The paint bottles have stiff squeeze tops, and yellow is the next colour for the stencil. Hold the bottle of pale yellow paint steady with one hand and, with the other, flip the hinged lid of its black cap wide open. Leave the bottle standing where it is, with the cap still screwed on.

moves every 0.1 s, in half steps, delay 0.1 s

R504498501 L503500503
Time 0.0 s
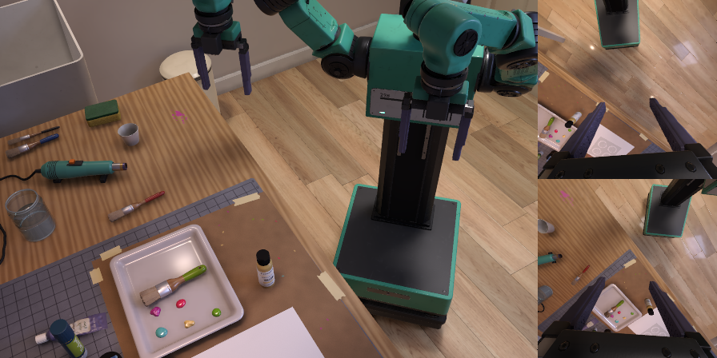C546 R466660469500600500595500469080e494635527 L558665419500600500595500470080e606640464

R504500499498496499500 L500502500499500502500
R504504495496488501500 L496504499498498506496
R505512489493476502500 L488510497499496512500
R508522479489462503500 L481516494497494518493
R510530474484448504500 L474522490497492524500
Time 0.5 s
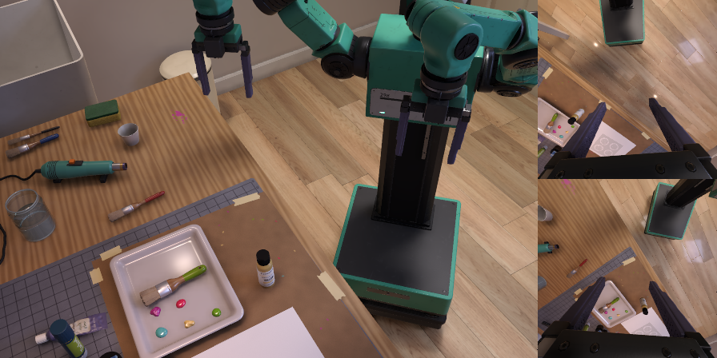C546 R466662467500600496598500482080e493635528 L555667418494600499596505471073e609639463

R510534467482438505500 L468526488496492528496
R510536465479436506500 L464526487495492530500
R511536464479434508500 L464526487497492530497
R512534466480434511500 L464526489497492530500
R512536466479436515500 L464526489497490530496e536504492
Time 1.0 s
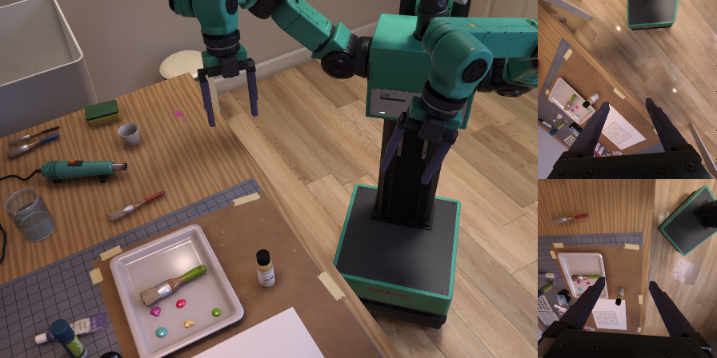C546 R468672458501598479592508539080e487641535 L546675415469595495593529478066e621639460

R511536464478436517500 L464526487499490531500e533506493
R510534465478438519500 L464524487499492531497
R510536465479438521500 L464524487499494531500
R511534464478438525500 L466524488499492531496
R511534464478440527500 L466524488499492531500
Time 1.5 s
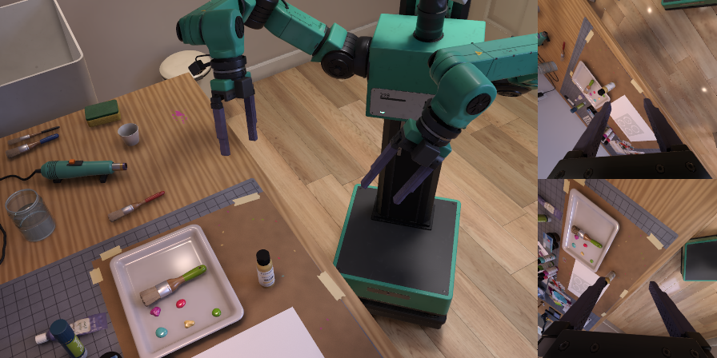C546 R471682448503592461551532580080e480649539 L535682411445583490583554485055e630642457

R512534466477440529500e475544507 L466524488501494532496
R510536467478442531500e476546503 L466522488501494532500
R510534465478444533500 L466522488501494532497
R510534465478444533500 L466524488501494532500
R510534465477446537500 L466522488501494532496
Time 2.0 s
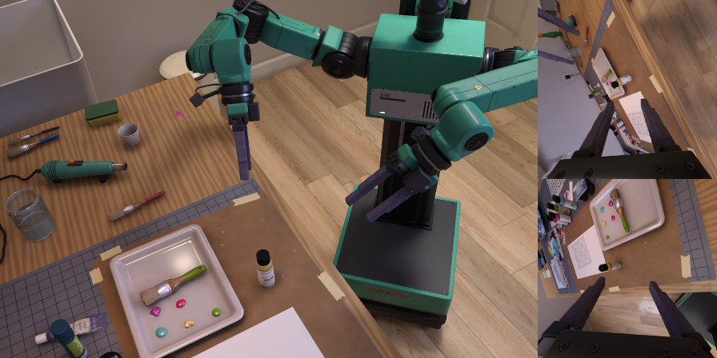C546 R473692438504583445491556583080e474660541 L525689407424564487565575490048e635647454

R510534467478448539500 L466520488501494532500
R510534467477448541500 L468520488501494532497
R510534465477450543500 L468522488503496532500
R512534466477452543500 L468520488503496532496
R512534466478454546500 L469520487503496532500
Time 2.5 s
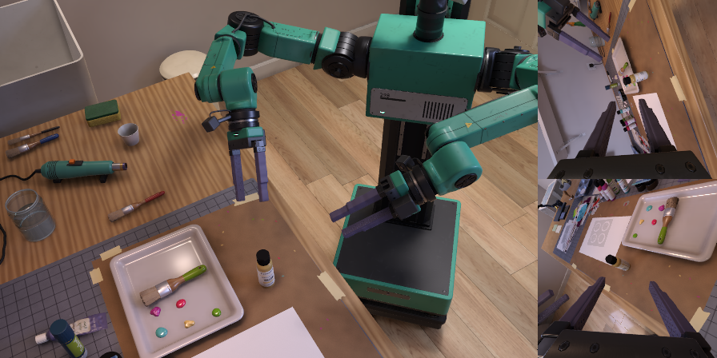C546 R475702428505571430435555552080e471669541 L515695404410540484541591495037e634654449

R510532467477456550500 L470520489503496532497
R510532467477458550500 L470522489503498532500
R510532467477458551500 L469520491503498532497
R511532470477462550500 L472518490504498530500
R510526474479468544500 L475516493503500526500
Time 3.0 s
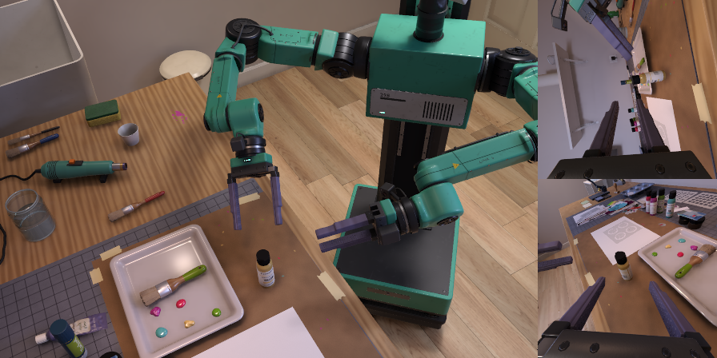C546 R477712418506558419403523510080e470674540 L506701400402513483514599499031e631672442

R508518481484478533500 L485512495502500521500
R505512489491486524500 L493508496500498515500
R506504495494492513500 L498504499500498508500
hold
hold
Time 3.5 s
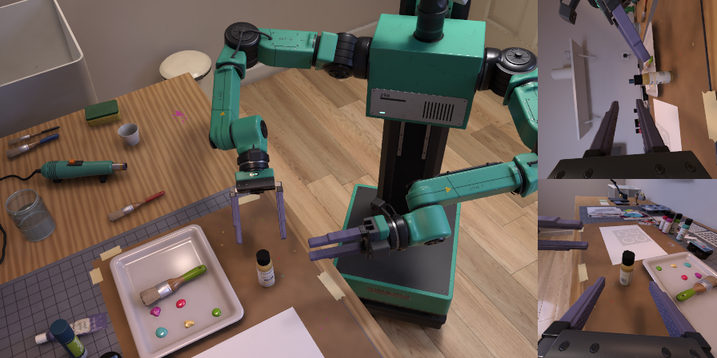C546 R478716414506550414400500493080e470675537 L503705398402500482500600500031e629694441

R503498503500500500500
hold
hold
L503496503
R505494504 L505494506
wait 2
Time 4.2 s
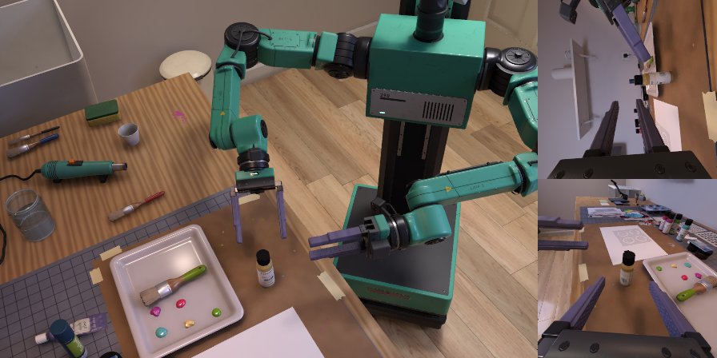C546 R479716415506550414400500493080e470676538 L503704399402500482500600500031e629693441

hold
R504502493 L494500500
R506508481500500500496 L482504499
R506520464 L466508494
R508526450500500500492 L454512493
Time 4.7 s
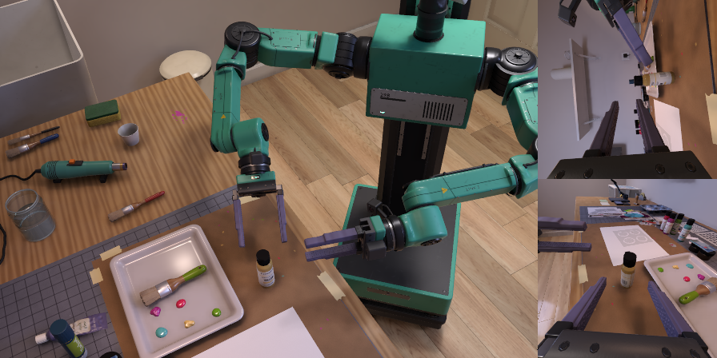C546 R479718411506550414400500493076e470674535 L500705398402500482500600500031e627695441

R509528447 L453512490e436552519
R508526450499500502490 L457510491
R508524459 L464504496
R506518464498500499496 L471498498
R505512474 L482498499
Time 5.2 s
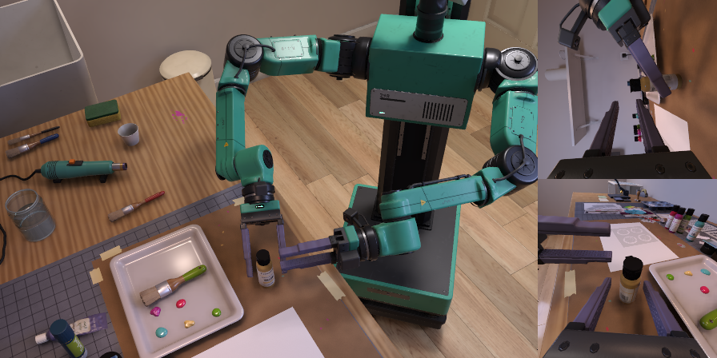C546 R481725398507551414400500492054e471674520 L488708396402500482500600500031e612706445

R505508485 L490498499
R502502494 L498496501
hold
R503496503499500502500
R504496501499500502466
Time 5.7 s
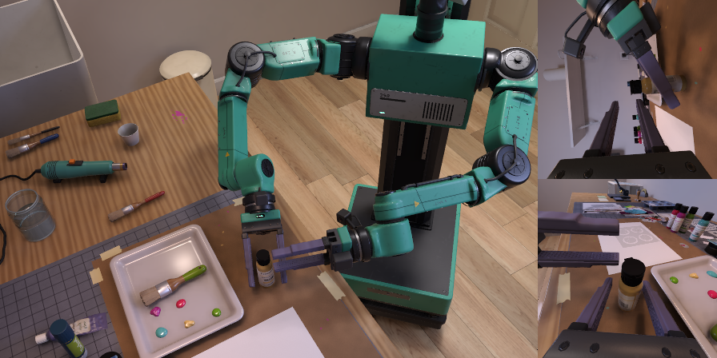C546 R481727395507550414400500492054e472676516 L485708395402500482500600500031e607706447

hold
hold
R501498502
hold
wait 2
L494498500
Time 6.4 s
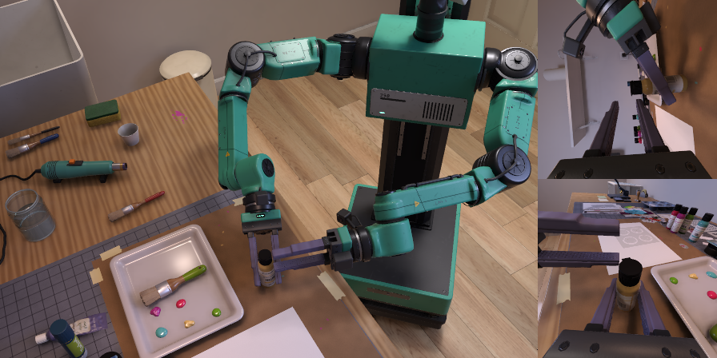C546 R481727395507550414400500492031e472676516 L485708395402500482500600500031e607706447

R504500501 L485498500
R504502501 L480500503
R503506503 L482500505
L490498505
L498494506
